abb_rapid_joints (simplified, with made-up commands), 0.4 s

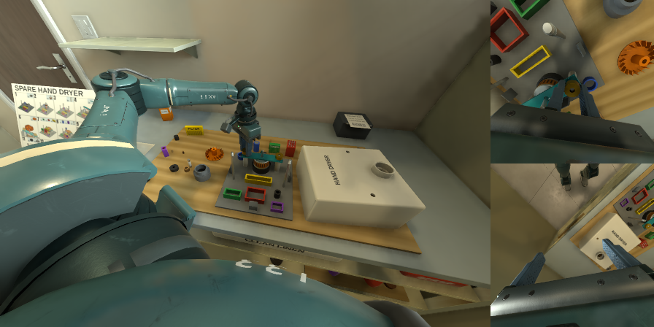R joints 153 27 -120 86 -37 100 -132, 391 -142 434, 0 0 -100, 0 100 0, 110. L joints 100 68 -106 99 -87 83 -164, 453 377 101, 1 0 -100, 25 97 0, 28. Torso joints 497. Base. Head 42 43. Camera 91 55 484, 54 49 -68, 67 -74 0
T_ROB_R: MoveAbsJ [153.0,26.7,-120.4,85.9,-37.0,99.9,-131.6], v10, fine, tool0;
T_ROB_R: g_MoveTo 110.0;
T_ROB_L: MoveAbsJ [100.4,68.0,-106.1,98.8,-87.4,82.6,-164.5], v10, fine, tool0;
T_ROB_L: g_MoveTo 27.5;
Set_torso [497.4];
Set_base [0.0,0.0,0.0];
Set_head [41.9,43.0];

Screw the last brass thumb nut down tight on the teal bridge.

T_ROB_L: MoveAbsJ [100.3,68.0,-106.1,98.8,-87.4,82.4,-164.6], v10, fine, tool0;
T_ROB_L: g_MoveTo 37.5;
Set_base [0.0,-0.2,0.0];
Set_head [41.8,42.9];
